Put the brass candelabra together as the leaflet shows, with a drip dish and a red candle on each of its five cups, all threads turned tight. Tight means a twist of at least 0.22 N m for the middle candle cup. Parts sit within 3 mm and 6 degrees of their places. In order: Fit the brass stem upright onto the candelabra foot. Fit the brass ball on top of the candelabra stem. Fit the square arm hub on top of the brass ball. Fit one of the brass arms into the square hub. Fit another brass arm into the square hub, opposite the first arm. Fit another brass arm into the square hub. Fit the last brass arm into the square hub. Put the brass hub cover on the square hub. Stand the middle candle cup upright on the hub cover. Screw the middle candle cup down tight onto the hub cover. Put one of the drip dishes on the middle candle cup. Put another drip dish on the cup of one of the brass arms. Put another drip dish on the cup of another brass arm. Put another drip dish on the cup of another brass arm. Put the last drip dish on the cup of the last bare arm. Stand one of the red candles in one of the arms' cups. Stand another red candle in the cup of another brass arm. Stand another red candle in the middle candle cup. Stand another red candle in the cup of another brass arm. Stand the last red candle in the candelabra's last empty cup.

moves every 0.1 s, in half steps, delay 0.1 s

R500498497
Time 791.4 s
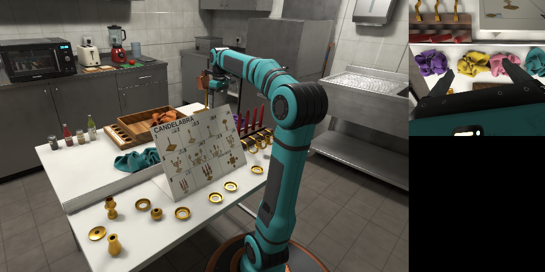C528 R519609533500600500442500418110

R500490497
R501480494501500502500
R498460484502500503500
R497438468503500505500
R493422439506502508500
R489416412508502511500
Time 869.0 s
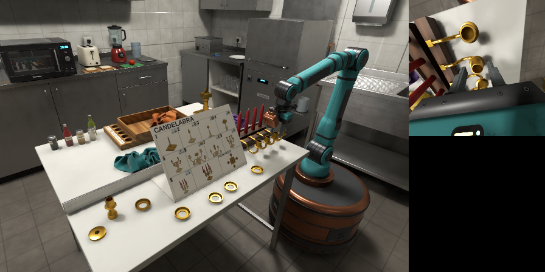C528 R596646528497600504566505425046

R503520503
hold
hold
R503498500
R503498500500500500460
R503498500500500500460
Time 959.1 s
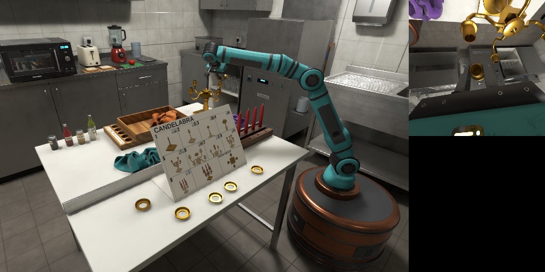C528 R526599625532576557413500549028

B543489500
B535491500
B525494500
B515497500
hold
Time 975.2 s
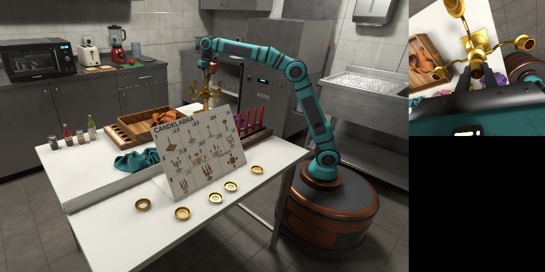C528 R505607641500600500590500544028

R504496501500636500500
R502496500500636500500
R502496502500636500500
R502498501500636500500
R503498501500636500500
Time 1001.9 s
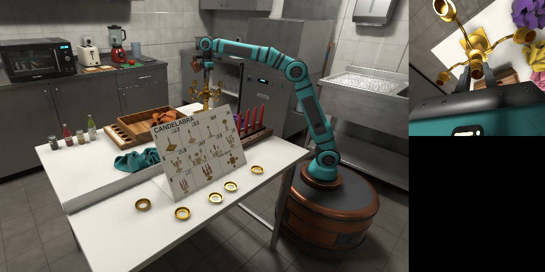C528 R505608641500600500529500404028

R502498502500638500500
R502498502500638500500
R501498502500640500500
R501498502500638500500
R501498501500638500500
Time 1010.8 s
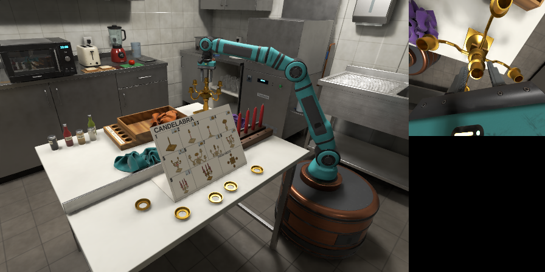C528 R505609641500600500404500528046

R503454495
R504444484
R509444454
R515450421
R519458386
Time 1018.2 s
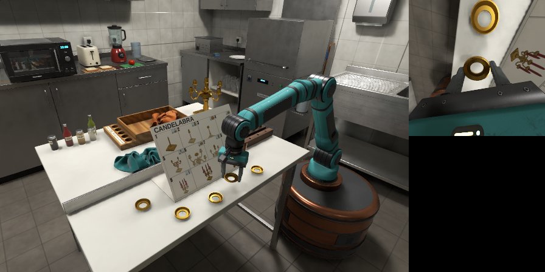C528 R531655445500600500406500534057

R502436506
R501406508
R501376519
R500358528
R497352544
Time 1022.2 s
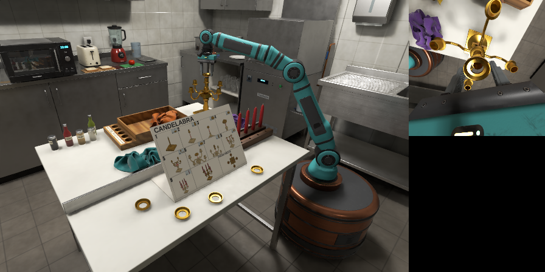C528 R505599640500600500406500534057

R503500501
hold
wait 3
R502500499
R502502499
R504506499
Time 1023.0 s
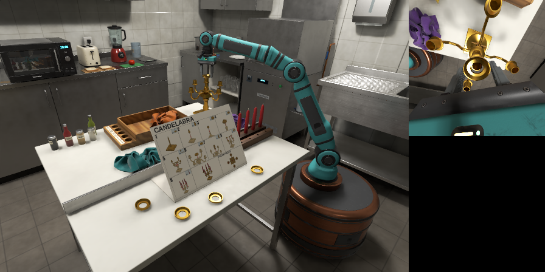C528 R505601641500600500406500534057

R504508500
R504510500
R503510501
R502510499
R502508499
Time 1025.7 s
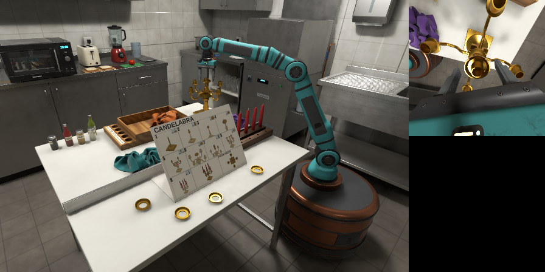C528 R505606640500600500406500534078

R510458388
R510464366
R510466354
R510470349
R510474347
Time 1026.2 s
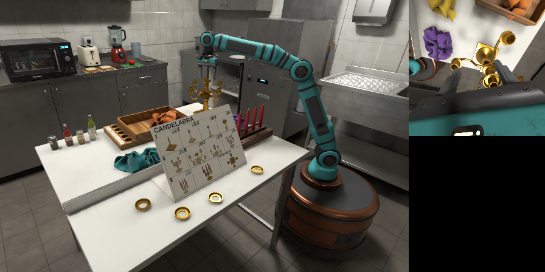C528 R506599617500600501406500534078

R510476347
R511478345
R511478345498500501500
R511480345
R510480347
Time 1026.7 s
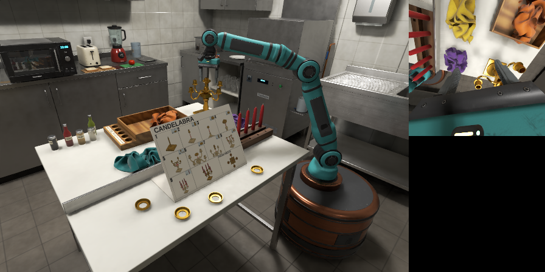C528 R508594584500600501406500535078

R509482345
R509482345
R511484345
R512482346
R511484346
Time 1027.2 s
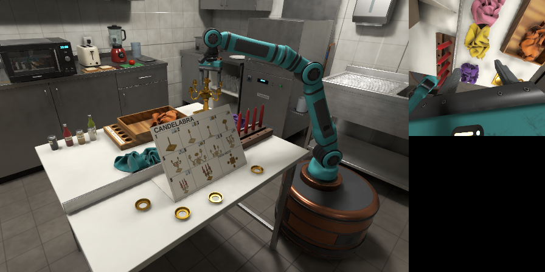C528 R509591551500600501406500535078

R511484345
R511488345
R511492345
R509496345
R509502345
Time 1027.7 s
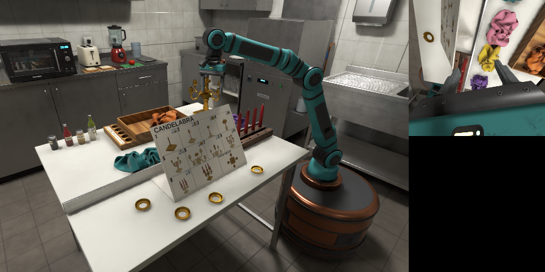C528 R511588518500600501406500535078

R511506345
R511512345
R511518346
R510528349
R509538352
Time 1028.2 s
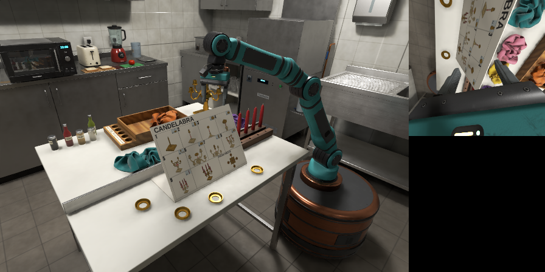C528 R513590485500600501406500535078

R510548354
R510558360
R511570368
R510582377
R508596388
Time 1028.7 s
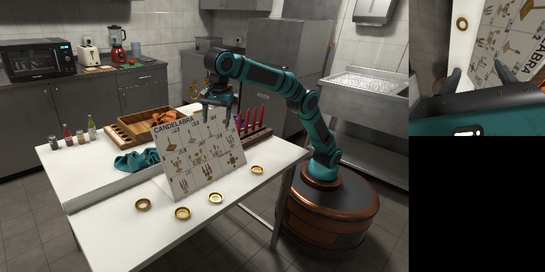C528 R514601455500600501406500535078

R507608399
R507622414
R508630429
R507638444
R506640457
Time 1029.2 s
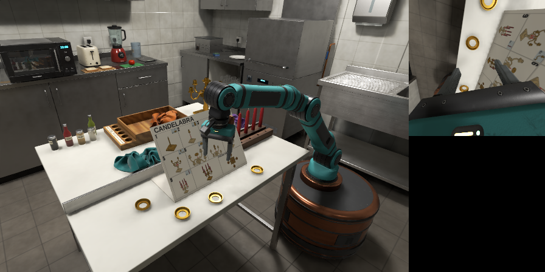C528 R515625434500600500406500535078

R503632473
R503616486
R504586494
R504556499
R504528499
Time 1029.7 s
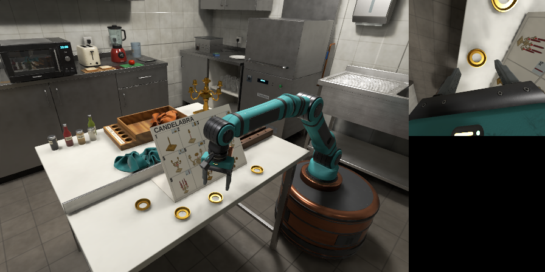C528 R515653428500600500406500534078

hold
hold
hold
hold
R503508501
R501520502
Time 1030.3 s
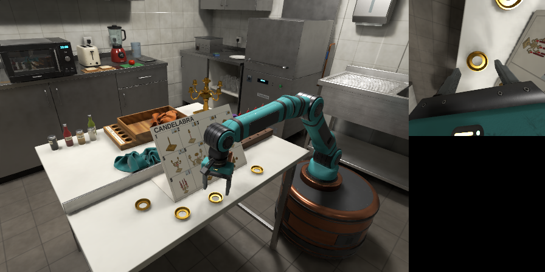C528 R515657428500600500406500534078

R501534502
R501540502
R503538501
R503532501
R503520501
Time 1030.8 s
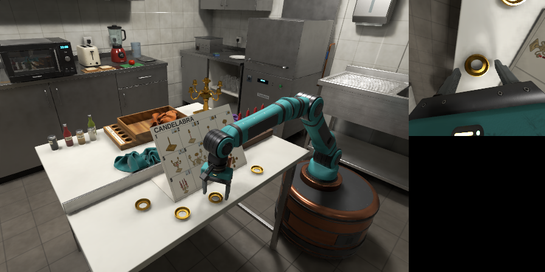C528 R515664428500600500406500534078

hold
hold
hold
R503496501500500500460
R502496499500500500460
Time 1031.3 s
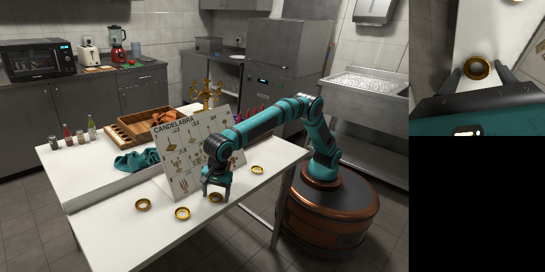C528 R515667428500600500406500534078

R502496499500500500460
R502498499500500500460
R503496501500500500490
R503486501500500500490
R503472501500500500490
R504454500
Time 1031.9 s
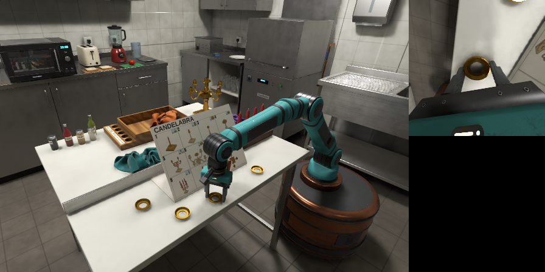C528 R515666428500600500406500534057

R504444500
R502446499
R503456501
R502472499
R503484501
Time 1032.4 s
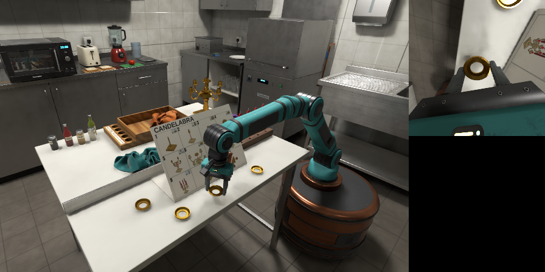C528 R515657428500600500406500534057

hold
hold
hold
R503484501
R503466501
R504436505
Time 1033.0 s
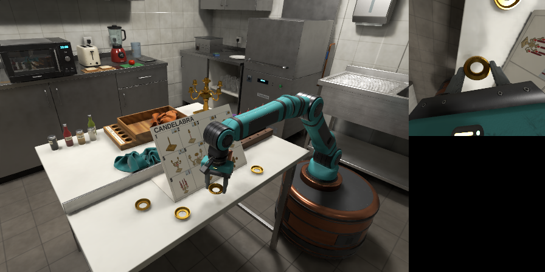C528 R515655428500600500406500534057

R503408509
R503382520
R505364532
R505358549
R506358564
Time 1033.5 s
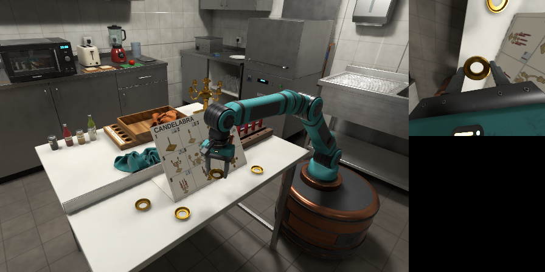C528 R515636431500600500406500534057

R508368580
R509378593
R510390609
R511398622
R512410632
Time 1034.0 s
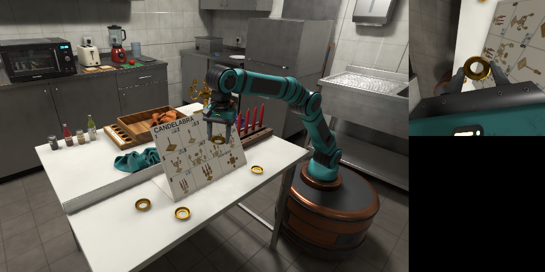C528 R516609448500600500406500534057

R513422638
R512434643
R513444646
R513452651
R514460653
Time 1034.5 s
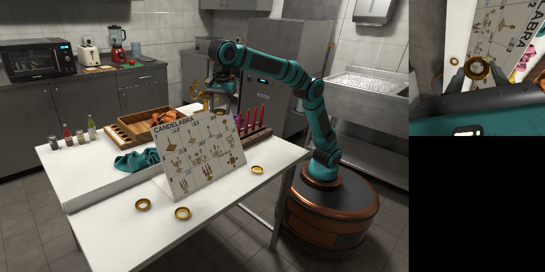C528 R518593477500600500406501534057

R512466655
R512472655
R513478657
R513482657
R513488657
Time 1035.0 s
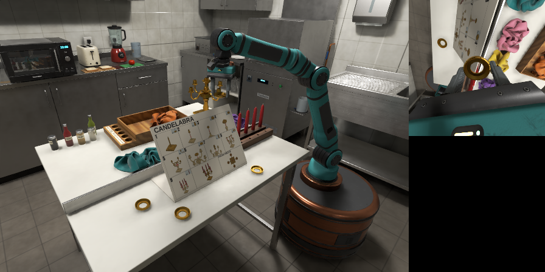C528 R520587509500600499406501534057

R513490657
R516496658
R514498659
R513500657
R513502657
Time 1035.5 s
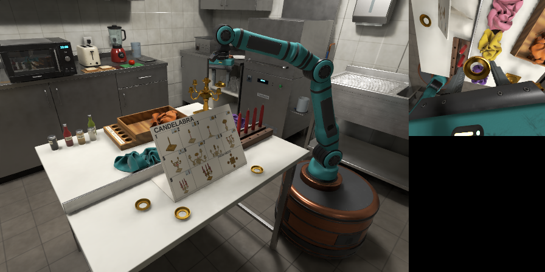C528 R522586543500600499406501534057

R513502657
R514504659
R514506659
R513506657
R513508657
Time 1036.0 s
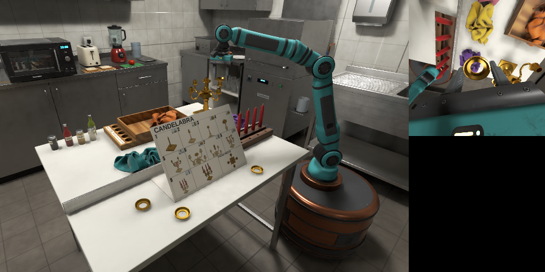C528 R524587576500600499406501534057

R511510658
R511512658
R511514658
R511518658
R511522658
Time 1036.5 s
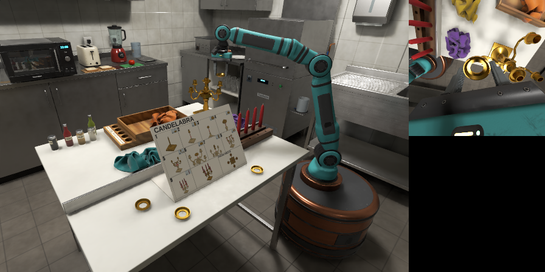C528 R526590609500600499406501534057

R512526655
R512530653
R511540652
R510550643
R510562620
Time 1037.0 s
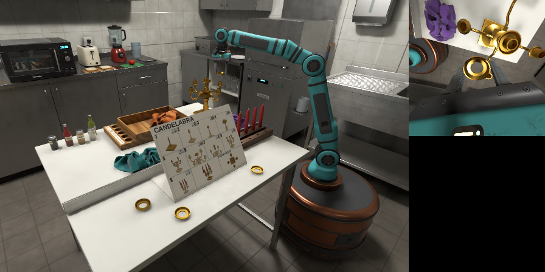C528 R528596642500600499406500534057

R508566591
R505560554
R503548525
R503526508501500502500
R503510501
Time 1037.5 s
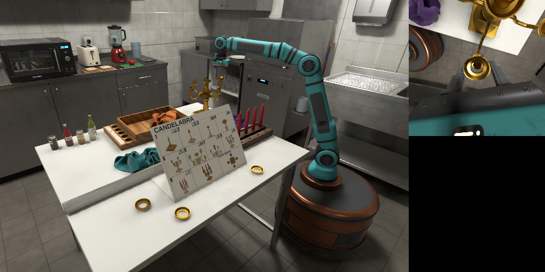C528 R529609660500600500406500534057

hold
hold
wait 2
R503498501
R503502501
R503506501
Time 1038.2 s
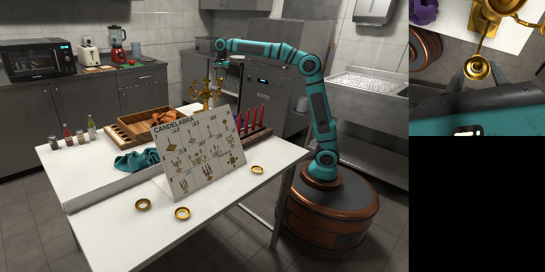C528 R529611660500600500406500534057

R502508499502500499500
R502508499
R502510499
R504510500
R504510500
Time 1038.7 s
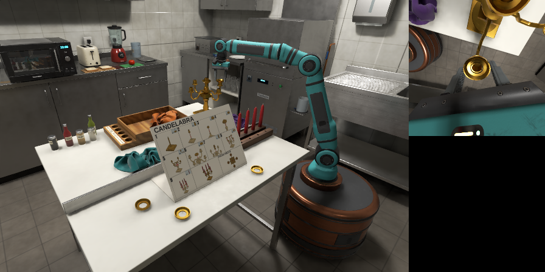C528 R529613660500600501406500534057

R502508499
R502510499
R502510499
R503510501
R503510501
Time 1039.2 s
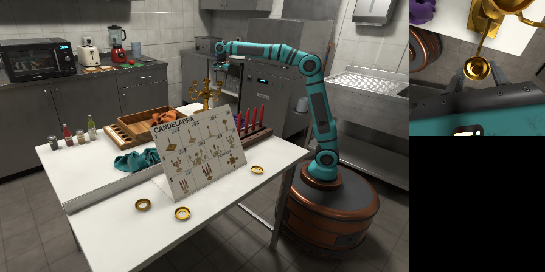C528 R529616660500600501406500534057

R502510499
R502510499
R502510499
hold
R504504500
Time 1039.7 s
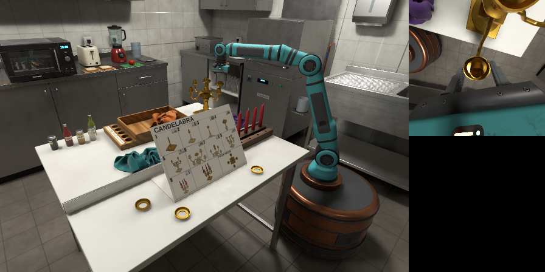C528 R529619660500600501406500534057

hold
hold
R502500499
hold
R502500499500500500521
hold
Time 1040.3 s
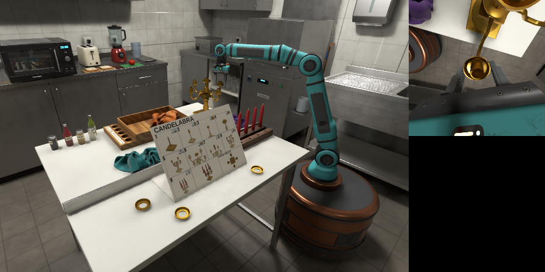C528 R529619660500600500406500534057

hold
hold
R502494499
R502484499
R503470501
R503444501
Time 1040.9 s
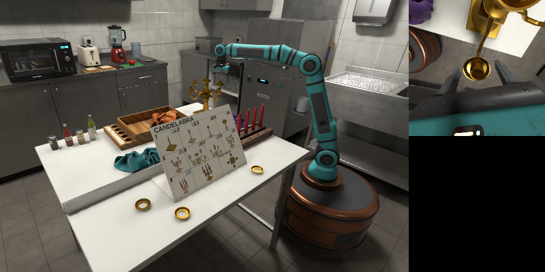C528 R529619660500600500406500534078

R503418501
R502402499
R504400499
R504418499
R504440499
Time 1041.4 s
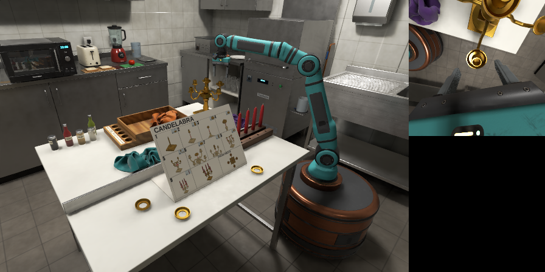C528 R529604660500600501406500534078

R504466499
hold
hold
R503496501
hold
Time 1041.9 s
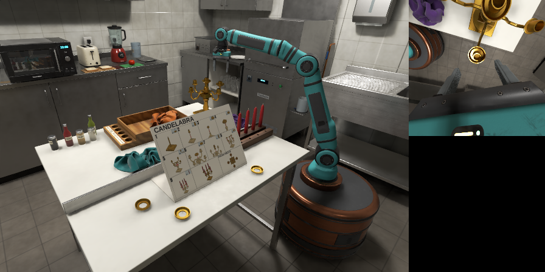C528 R529596660500600500406500534078

hold
B497501500
B488503500
B476505500
B464508500
B453511500
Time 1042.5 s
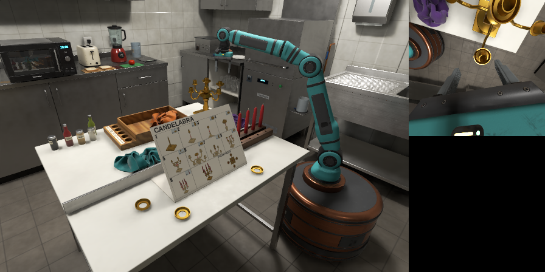C528 R534596655500600500406500534078

B445513499
B440514499
B439514500
B439514500
B443514500
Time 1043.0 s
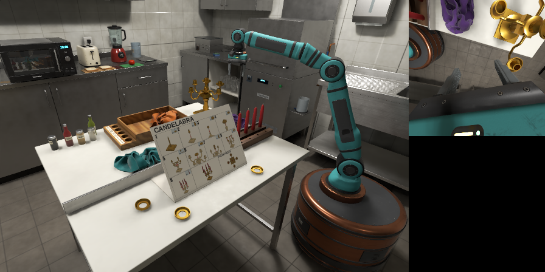C528 R555596631500600500406500535078

B449512500
B458510500
B468507500
B481504500
B493503500
